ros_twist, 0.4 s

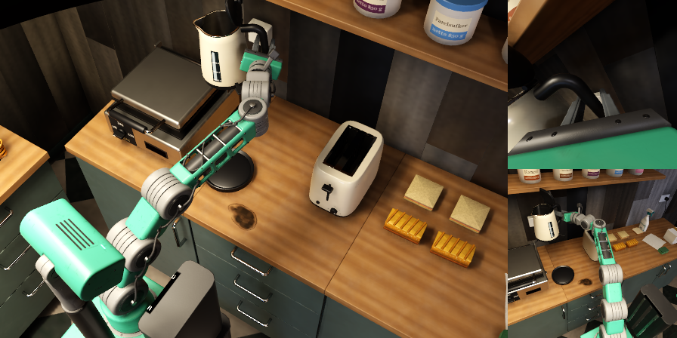R 80 -774 1373, 44 -88 -17, -88 -39 -26, 34. Camera -593 321 2510, 32 -49 -81, -85 -53 -2

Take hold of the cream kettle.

twist: {linear: {x: -0.056, y: -0.042, z: -0.002}, angular: {x: 0.04, y: -0.12, z: 0.00}}
gripper: {position: 0.000}
